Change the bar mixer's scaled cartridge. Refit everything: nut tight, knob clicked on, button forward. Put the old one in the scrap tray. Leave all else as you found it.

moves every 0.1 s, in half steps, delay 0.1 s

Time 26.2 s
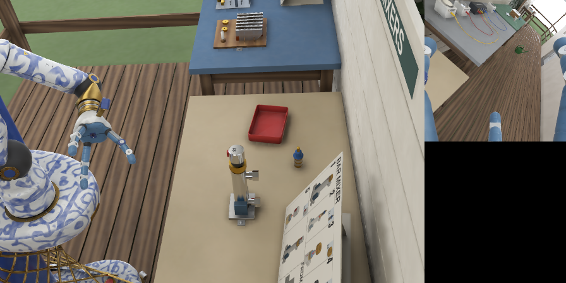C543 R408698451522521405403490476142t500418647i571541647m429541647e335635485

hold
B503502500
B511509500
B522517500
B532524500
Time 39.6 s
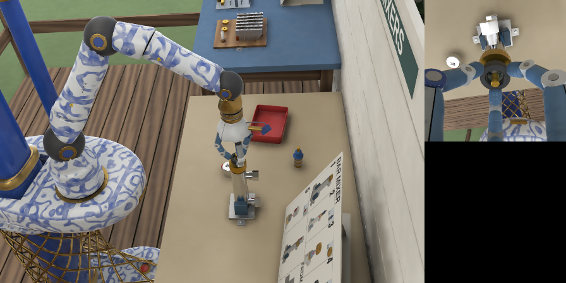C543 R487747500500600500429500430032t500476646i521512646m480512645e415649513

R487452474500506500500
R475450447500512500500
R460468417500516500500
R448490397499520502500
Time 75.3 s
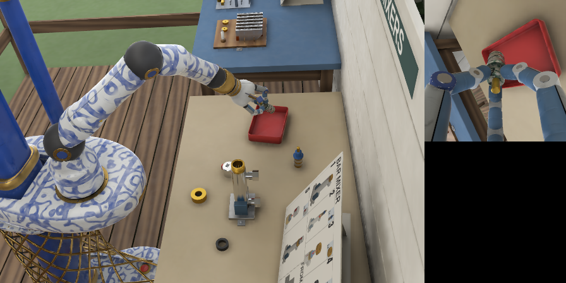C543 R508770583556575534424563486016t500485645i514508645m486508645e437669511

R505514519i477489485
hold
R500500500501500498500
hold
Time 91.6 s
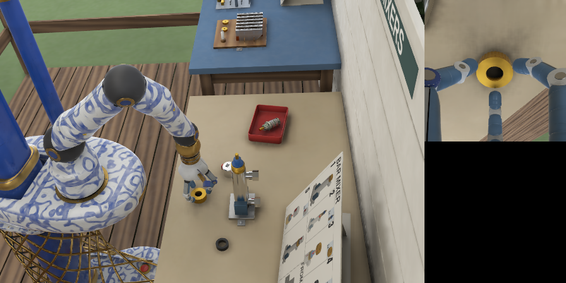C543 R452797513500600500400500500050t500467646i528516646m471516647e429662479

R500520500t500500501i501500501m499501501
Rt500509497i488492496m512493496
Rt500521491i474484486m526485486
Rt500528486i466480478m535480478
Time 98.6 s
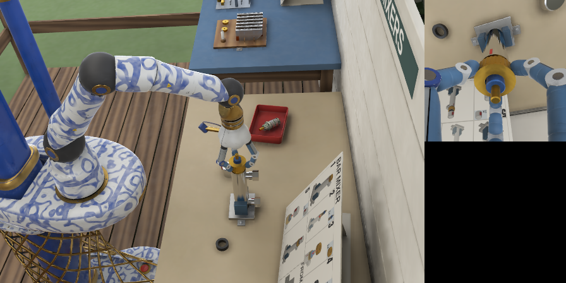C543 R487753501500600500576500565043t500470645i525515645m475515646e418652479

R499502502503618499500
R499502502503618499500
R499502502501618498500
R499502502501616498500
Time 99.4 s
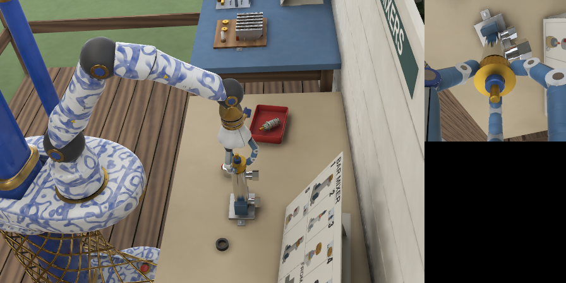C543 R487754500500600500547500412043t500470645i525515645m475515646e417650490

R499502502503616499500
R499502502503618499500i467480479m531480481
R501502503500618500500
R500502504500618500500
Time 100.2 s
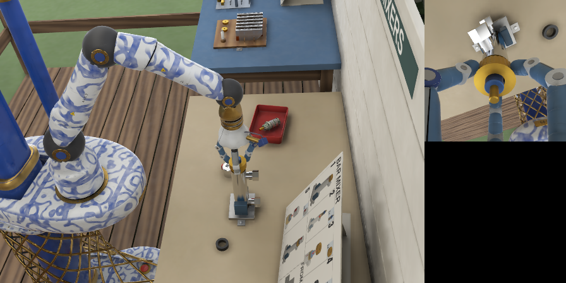C543 R487754500500600500408500461043t500470645i525514645m476515645e416649501

R501502503500530500500
hold
hold
R500500500
hold
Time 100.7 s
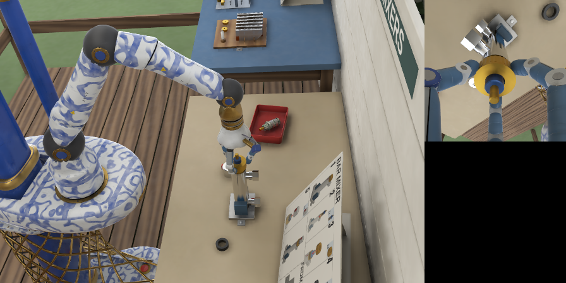C543 R487754500500600500402500483043t500470645i525514645m475515645e417649502

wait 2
Rt501522491i471483483m527483485
R501502503500498500500t500510497i487492495m512492495
Rt500499500i500500501m500500501
R501502503500490500500t500499500i501500500m499501500
R501502503500452500500t500498500i501500500m499501500
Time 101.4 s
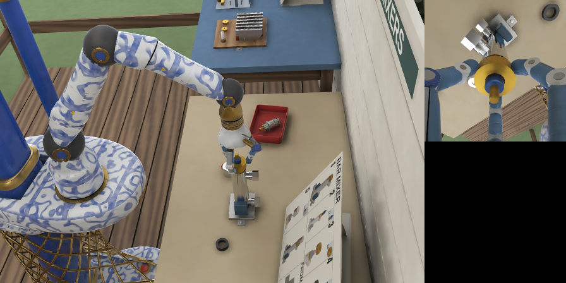C543 R487754500500600500402500482045t500469646i526515646m475515646e417649502

R500502500500410500500t500498500i501500500m498501500
R501500498498388499500t500497500i501500499m497501500
R500500500498384499500t500498500m498501500
R500500500497384501500t500500499
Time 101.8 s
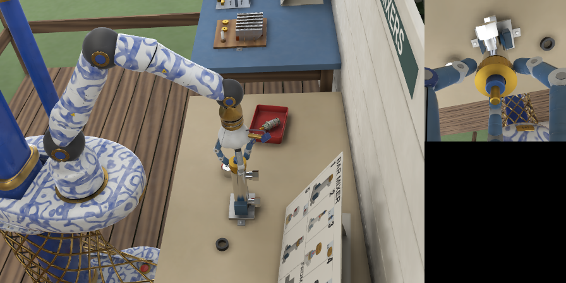C543 R487754501500600500432500427051t500466646i529517646m472516646e417649499

R500500500499384502500t500501500
R500500500499384502500
R500500500500384500500t500499501i502501501m498501500e501502470
R498500499500386500500
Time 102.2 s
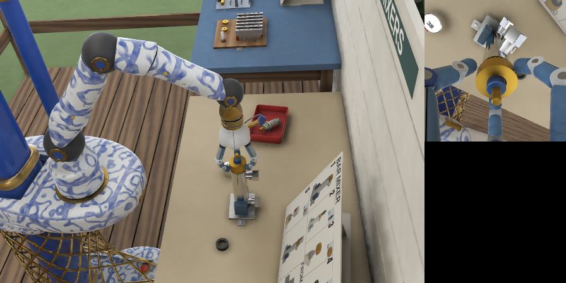C543 R487754501500600500509500400051t500466646i529517646m471517646e417649495

R499500497499386502500t500498500m498501500
R500500500497384501500t500498500
R502500501497384501500m499501500
R500500500499384502500
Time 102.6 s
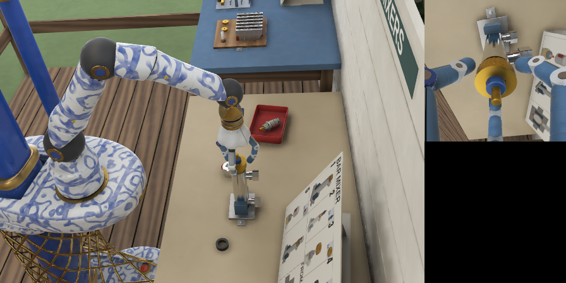C543 R487754501500600500580500440056t500464646i531518646m469518646e417650489

R500500500499384502500e503508467
R501500498499384502500
R498500499499386502500
R500500500500384500500
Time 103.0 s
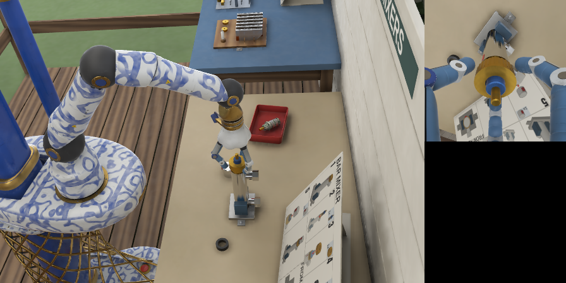C543 R487754501500600500600500509056t500464646i531518646m469518646e418651483

R500500500500384500500
R500500500497384501500e504514465
R500500500497384501500
R500500500499384502500i501500500
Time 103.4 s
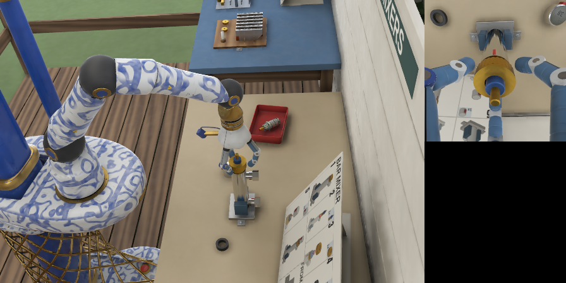C543 R487754501500600500560500580056t500464646i531518646m469518646e418653477

R500500500499386502500
R500500500497386501500
R498500499497384501500
R498500499499384502500e507524460
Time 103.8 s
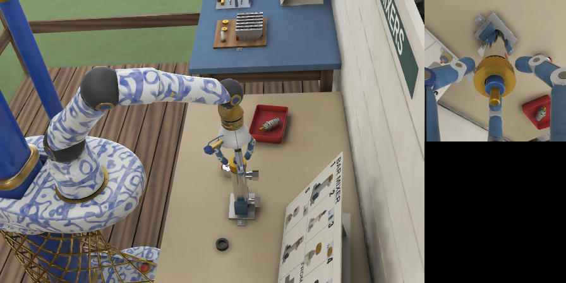C543 R487754501500600500471500596057t500464646i532518646m469518646e419657470

R500502500499384502500
R501502498500384500500
R500500500500384500500
R500500500499386502500e509532464
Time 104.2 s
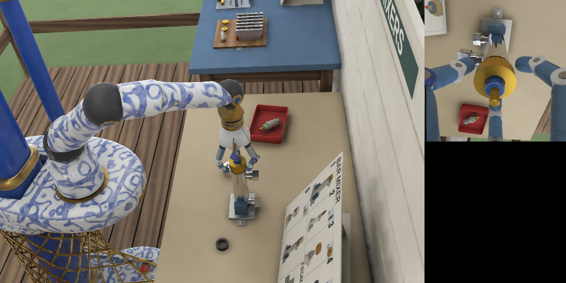C543 R487754501500600500409500542057t500464646i532518646m469518646e421662462

R500500500497390501500
R500500500498410499500
R498500499500434500500t500501500i498499500m502499500
R500500500500446500500t500507500i496498500m503498500
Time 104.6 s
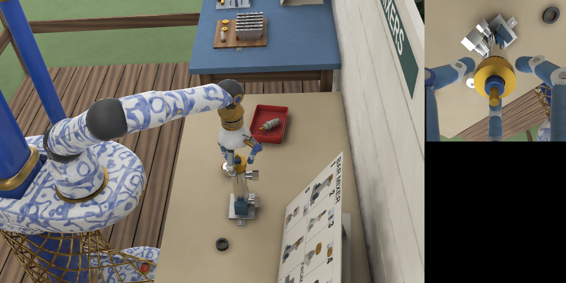C543 R487754501500600500402500478057t500464646i532518646m469518646e422667456

R500500500500454500500t500509500i496498500m503498500
R500500500500472500500t500504500i496498500m503498500
Rt500498500i496498500m503498500
Rt500498500i496498500m503498500
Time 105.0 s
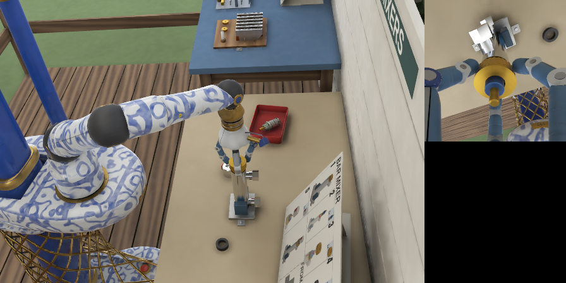C543 R487754501500600500415500448048t500469646i528516646m472516646e423670454

R497500501500510500500t500500501i499500500m499500500
R500500500500542500500t500512497i487492495m513493496e498492508
R500500500500580500500t500523491i474485486m525485487
R500500500500604500500t500529486i465480478m534480479
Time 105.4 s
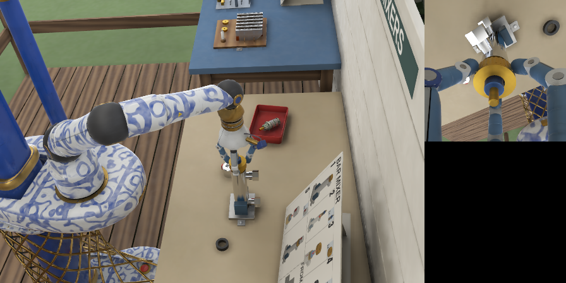C543 R487754501500600500406500465045t500469647i526514646m474516646e423669455

R499498502501612498500t500527487i467482479m532480480
R500498500501614498500t500526488i468483481m530481482
R500496500503616499500e492474530
R500496500503616499500
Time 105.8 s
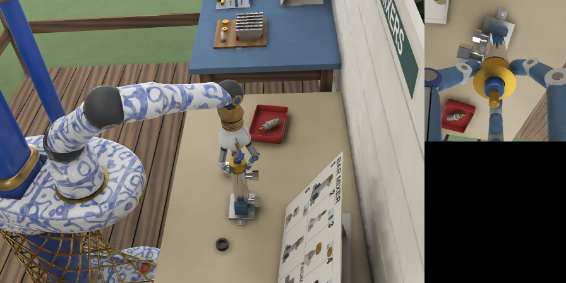C543 R487755501500600500410500544043t500470646i525514646m475516645e421663461

R500496500501616498500
R500496500501616498500
R500496500501616498500
R500496500501616498500
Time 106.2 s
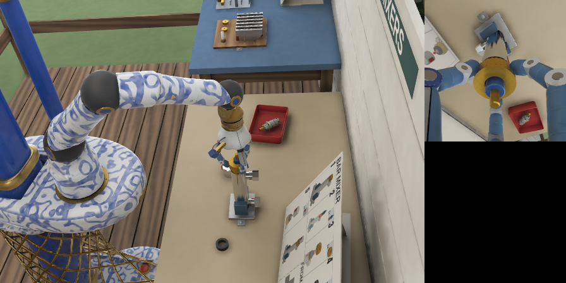C543 R487755501500600500473500596043t500471646i525514646m475516646e419658468

R500496500501616498500
R500496500503616499500e496486528
R500496500503616499500
R500496500501616498500t500525489i469484482m530480482
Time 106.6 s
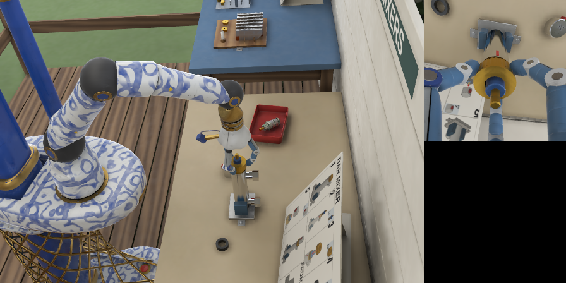C543 R487755501500600500553500585043t500471646i525514646m475516646e419654475

R500496500501616498500
R500496500501616498500
R500496500501616498500
R500496500501616498500
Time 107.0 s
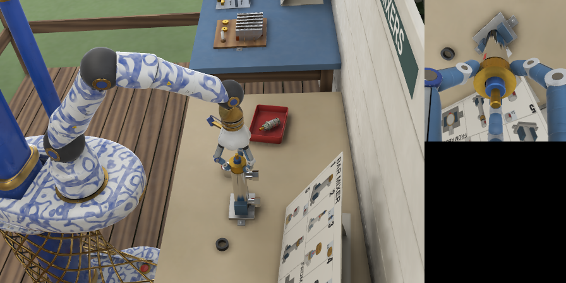C543 R487755501500600500599500517043t500471646i525515646m475516646e418652482

R500496500501616498500
R498496499501616498500
R497496501501616498500e495494520
R497496501501616498500
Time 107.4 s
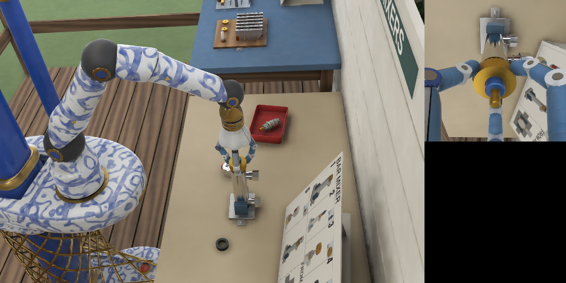C543 R487755501500600500585500447043t500471646i525515646m474516646e418650488

R497494501501616498500
R499494502501616498500t500524490i469484483m530480482
R497496501501616498500
R497496501501616498500t500523490m529480483
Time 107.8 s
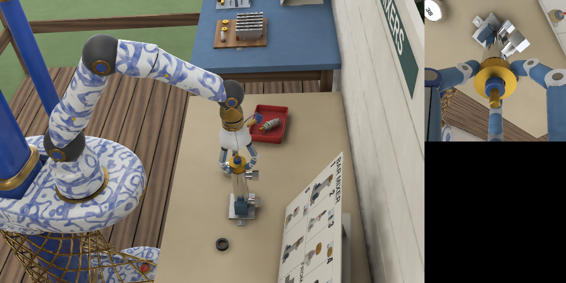C543 R487755500500600500507500400043t500471646i525515646m475516646e417650493

R499496502501614498500
R499496502503616499500
R498496503503616499500i470484483m528481483
R498496503500616500500
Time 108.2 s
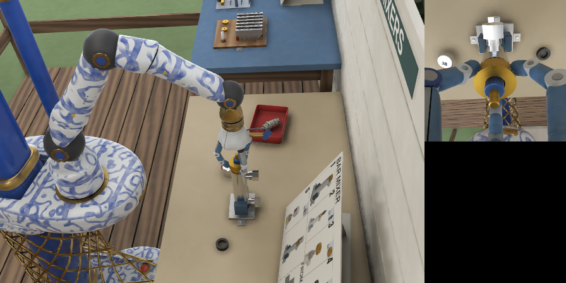C543 R487755500500600501430500428043t500471646i525515646m474516646e417649498

R498496503500608500500
R498496503500570500500
hold
R498494503500504500500
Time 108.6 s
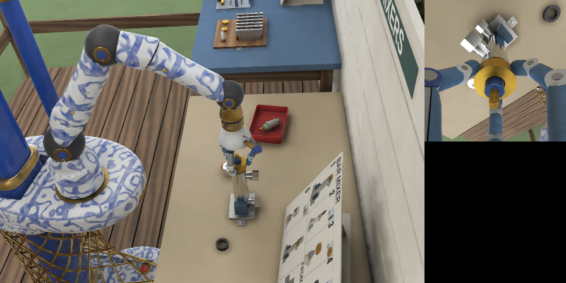C543 R487755500500600500402500483043t500471646i525515646m475516646e417649503

hold
R500500500500500500500
hold
R499498502
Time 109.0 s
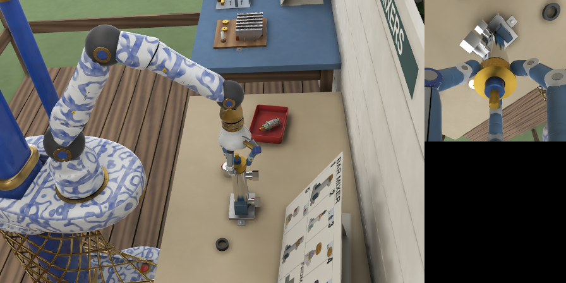C543 R487755500500600500401500484043t500471646i525515646m474516646e417649503

hold
R500500500500500500500t500522490i470485484m529481483
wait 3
Rt500521491i472486485m528482484
R499496502500498500500t500511496i486493494m514491494
R498494503500496500500t500499500i500500501m500500501
Ri501500500m499501500
R498496503501490498500t500499500i501501500m499501500
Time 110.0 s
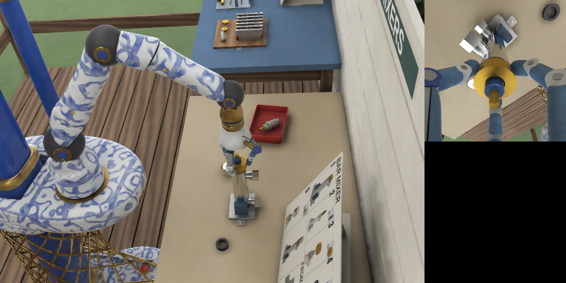C543 R487755500499600500402499482045t500470646i525516646m474516646e417649503

R499498502500452500500t500499499i501501499m498501499
R500498500498410499500t500498500i501501499m497502500
R501498498498388499500t500496500i502501499
R500500500499384502500t500498500
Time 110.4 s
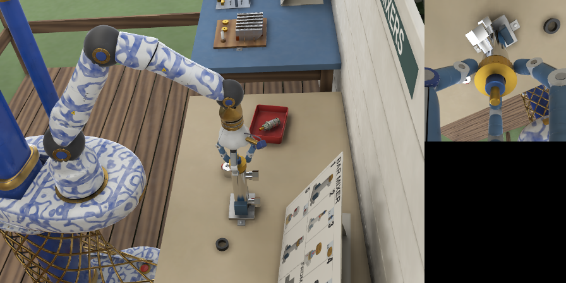C543 R487755501500600500408500460049t500468646i528518647m472517646e417649501

R500500500499384502500i501500500
R501500498500386500500i502500500m499500500
R499500497498384499500t500499500m498500500
R498500499497384501500t500498501i502500501
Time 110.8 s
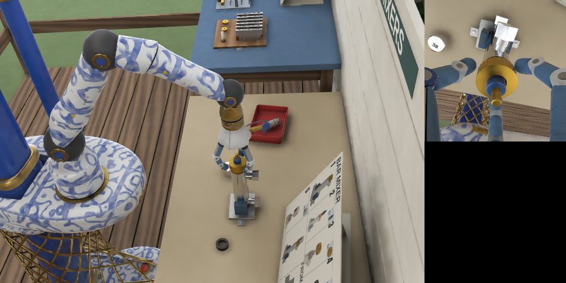C543 R487755501500600500468500405054t500465646i530518646m470518646e417649497

R500500500497384501500e501502470
R500498500499384502500
R501500498499384502500
R500500500499384502500
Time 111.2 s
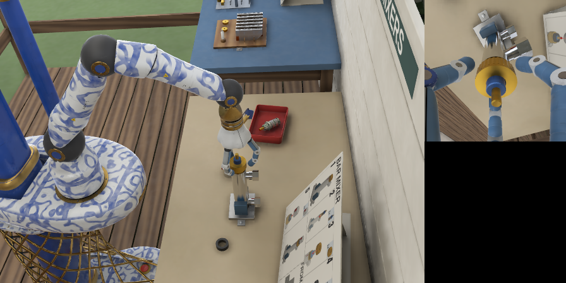C543 R487754501500600500558500418057t500463647i532518647m469518646e417649491

R500500500499386502500
R499500497500386500500
R501500498500384500500
R500500500497384501500
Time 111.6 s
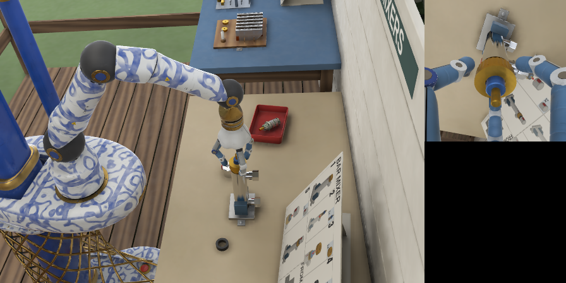C543 R487755501500600500599500488057t500463647i532518647m469518646e417650486

R500500500497384501500e503510467
R500500500499384502500
R501500498499384502500
R500500500497386501500
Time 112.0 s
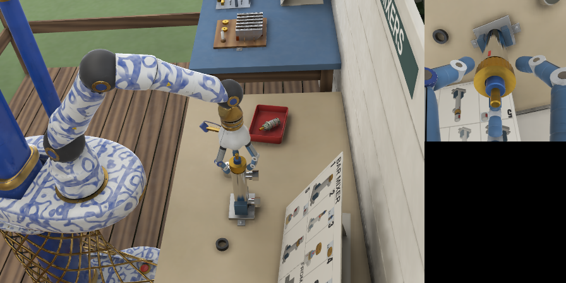C543 R487755501500600500582500558057t500463647i532518647m469518646e418652480

R499500502497386501500
R498500499499384502500
R500500500499384502500e505520459
R500500500499384502500
